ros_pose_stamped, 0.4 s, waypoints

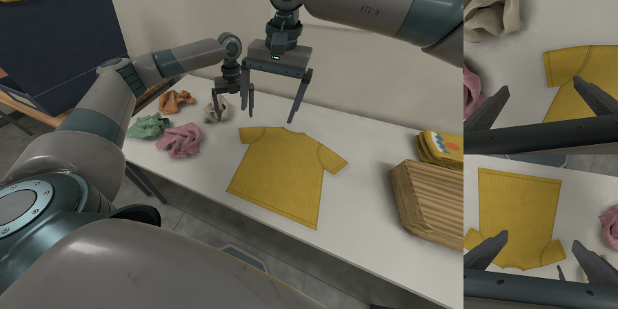R 512 103 280, 0 0 -100, 0 100 0, 128. L 637 258 119, -6 -13 -99, 51 -86 8, 128. Base. Head 25 52. Camera 124 34 571, 55 26 -79, 42 -91 0
right_pose: {position: {x: 0.5121, y: 0.1032, z: 0.2800}, orientation: {x: 0.000, y: -1.000, z: 0.001, w: 0.001}}
right_gripper: {position: 0.1280}
left_pose: {position: {x: 0.6366, y: 0.2576, z: 0.1193}, orientation: {x: 0.962, y: 0.263, z: -0.045, w: 0.054}}
left_gripper: {position: 0.1280}
base: {forward: 0.0000, left: 0.0000, turn_left: 0.000}
head: {pan: 0.437, tilt: 0.913}

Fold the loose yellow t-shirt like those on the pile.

right_pose: {position: {x: 0.5122, y: 0.1032, z: 0.2802}, orientation: {x: 0.000, y: -1.000, z: 0.001, w: 0.001}}
left_pose: {position: {x: 0.6614, y: 0.2271, z: 0.1420}, orientation: {x: 0.961, y: 0.278, z: -0.001, w: 0.000}}
base: {forward: 0.0000, left: 0.0001, turn_left: 0.001}
